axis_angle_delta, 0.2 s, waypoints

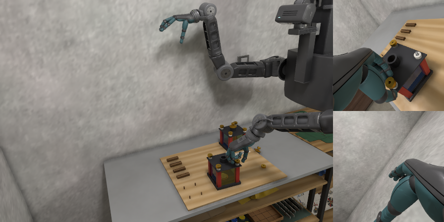R 666 -286 710, 59 -6 -80, 80 -7 59, 96, tips 15 -12 123, 21 106 124, 4 106 125, -13 107 122. L 522 83 147, 0 2 -100, -90 43 1, 32, tips 15 -23 124, 23 -70 125, 6 -71 125, -10 -40 66. Base. Camera 1069 879 830, -25 -88 -39, -94 31 -10

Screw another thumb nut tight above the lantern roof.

right position: 0.0 0.0 -0.1
left position: 0.1 -0.1 0.0; rotation: 0.00 -0.01 1.00 47.7; thumb: 0.0 0.0 0.0; index: 0.0 0.0 0.0; middle: 0.0 -0.1 0.0; ring: 0.0 0.0 -0.1
base: 0.0 0.0 0.0
